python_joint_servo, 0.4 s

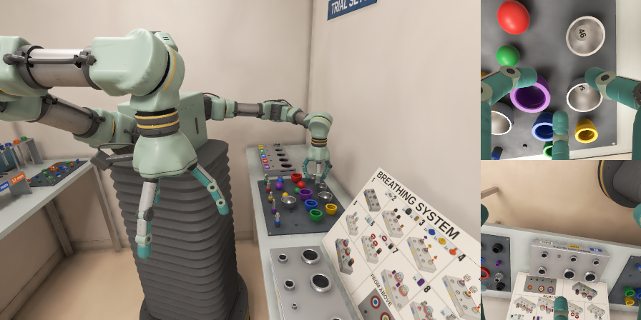R joints 5 121 3 110 -91 105 76, 330 -463 336, 0 0 -100, 0 100 0, 142, tips 0 -82 147, 71 41 147, -71 41 147. L joints 79 38 -82 89 -135 111 52, 546 220 87, 0 0 -100, 79 61 0, 54, tips 0 35 146, 31 -17 146, -30 -18 146. Torso joints 363. Base. Camera 558 -761 583, -31 87 -39, 95 31 -5
right.servo_j([0.084, 2.118, 0.055, 1.923, -1.585, 1.829, 1.322])
right.gripper.move(0.142)
right.move_thumb(0.000, -0.082, 0.147)
right.move_index(0.071, 0.041, 0.147)
right.move_middle(-0.071, 0.041, 0.147)
left.servo_j([1.378, 0.655, -1.434, 1.545, -2.354, 1.935, 0.906])
left.gripper.move(0.054)
left.move_thumb(0.000, 0.035, 0.146)
left.move_index(0.031, -0.017, 0.146)
left.move_middle(-0.030, -0.018, 0.146)
torso.move(0.363)
base.move(0.000, 0.000, 0.000)

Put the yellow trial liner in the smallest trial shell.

right.servo_j([0.086, 2.117, 0.054, 1.924, -1.585, 1.830, 1.322])
left.servo_j([1.426, 0.366, -1.479, 1.247, -2.328, 1.899, 0.738])
